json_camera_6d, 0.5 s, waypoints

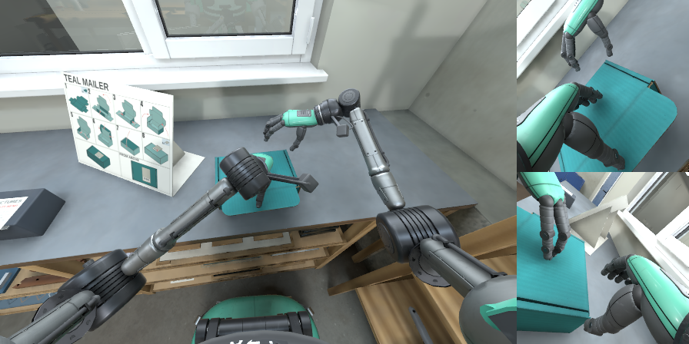R 72 -98 571, -37 55 75, -92 -34 -20, 80, tips 15 -1 124, 21 94 126, 4 94 125, -12 95 122, -27 93 108. L 13 35 480, -1 58 81, -19 80 -57, 96, tips 15 12 123, 21 -106 124, 4 -106 126, -13 -107 121, -27 -102 104. Base. Head -4 40. Camera 1256, 1 -64 -76
{"right": {"position": [0.072, -0.098, 0.571], "rotation": [-0.145, 0.760, -0.634, -0.917, -0.344, -0.202], "gripper": 0.080, "thumb": [0.015, -0.001, 0.124], "index": [0.021, 0.094, 0.126], "middle": [0.004, 0.094, 0.125], "ring": [-0.012, 0.095, 0.122], "little": [-0.027, 0.093, 0.108]}, "left": {"position": [0.013, 0.035, 0.480], "rotation": [0.983, 0.154, -0.104, -0.186, 0.798, -0.573], "gripper": 0.096, "thumb": [0.015, 0.012, 0.123], "index": [0.021, -0.106, 0.124], "middle": [0.004, -0.106, 0.126], "ring": [-0.013, -0.107, 0.121], "little": [-0.027, -0.102, 0.104]}, "base": [0.000, 0.000, 0.000], "head": [-0.061, 0.707]}

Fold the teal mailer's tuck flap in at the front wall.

{"right": {"position": [0.013, -0.094, 0.607], "rotation": [0.042, 0.785, -0.619, -0.934, -0.189, -0.303], "gripper": 0.080, "thumb": [0.015, -0.001, 0.124], "index": [0.021, 0.094, 0.125], "middle": [0.004, 0.095, 0.125], "ring": [-0.012, 0.095, 0.122], "little": [-0.028, 0.095, 0.107]}, "left": {"position": [0.012, 0.035, 0.480], "rotation": [0.983, 0.154, -0.105, -0.186, 0.799, -0.572], "gripper": 0.096, "thumb": [0.015, 0.012, 0.123], "index": [0.021, -0.106, 0.124], "middle": [0.004, -0.106, 0.126], "ring": [-0.013, -0.107, 0.122], "little": [-0.028, -0.105, 0.102]}, "base": [0.000, 0.000, 0.000], "head": [-0.061, 0.707]}
